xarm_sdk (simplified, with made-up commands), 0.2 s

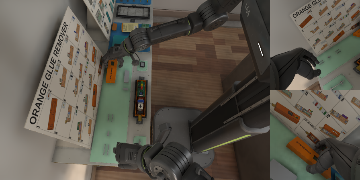R 483 -157 23, 12 0 -99, 99 0 12, 49, tips 12 9 104, 20 70 106, 5 70 105, -8 34 55, -18 33 50. L 382 219 128, 0 -21 -98, -100 0 0, 15, tips 13 -26 104, 20 -53 105, 6 -53 106, -8 -34 55, -18 -33 50. Base. Camera 369 298 687, 1 -45 -89, -100 -6 2
right.set_servo_cartesian([482.5, -156.8, 22.7, 173.3, -0.1, 90.2])
right.set_gripper_position(518)
right.move_thumb(12.3, 8.6, 104.4)
right.move_index(19.8, 70.2, 105.7)
right.move_middle(5.0, 70.4, 105.3)
right.move_ring(-8.1, 33.6, 55.4)
right.move_little(-18.1, 32.6, 49.7)
left.set_servo_cartesian([382.3, 219.2, 127.9, -179.8, -12.0, -90.1])
left.set_gripper_position(157)
left.move_thumb(12.5, -25.7, 104.1)
left.move_index(19.7, -53.0, 105.1)
left.move_middle(5.5, -53.5, 105.5)
left.move_ring(-7.9, -33.6, 55.5)
left.move_little(-17.5, -33.2, 49.6)
base.move(0.0, 0.0, 0.0)

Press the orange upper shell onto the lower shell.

right.set_servo_cartesian([476.8, -156.8, 25.1, 178.6, 0.1, 90.2])
right.set_gripper_position(515)
right.move_thumb(12.3, 8.7, 104.5)
right.move_index(19.7, 70.1, 105.7)
right.move_middle(5.3, 69.9, 105.3)
right.move_little(-17.9, 32.6, 49.8)
left.set_servo_cartesian([382.2, 219.2, 127.9, -179.8, -12.0, -90.1])
left.move_thumb(12.4, -25.7, 104.1)
left.move_index(19.7, -53.9, 105.8)
left.move_middle(5.5, -54.1, 105.0)
left.move_ring(-8.0, -33.5, 55.5)
left.move_little(-17.4, -33.2, 49.7)
